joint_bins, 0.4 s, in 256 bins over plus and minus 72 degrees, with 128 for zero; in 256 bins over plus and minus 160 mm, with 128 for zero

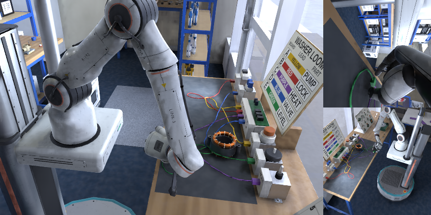R joints 20 38 124 -113 -90 -22, 381 85 868, 24 74 -62, -94 35 5, 22, tips 21 36 176, 22 97 178, 9 62 105, -14 57 94, -31 56 85. Torso joints 574. Base. Camera 436 -713 1555, -9 85 -52, 99 12 3

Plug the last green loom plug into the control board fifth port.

128 128 128 128 128 128 31 127 132 128 127 124 128 128 128 128 128 128 128 128 128 128 128 128 128 128
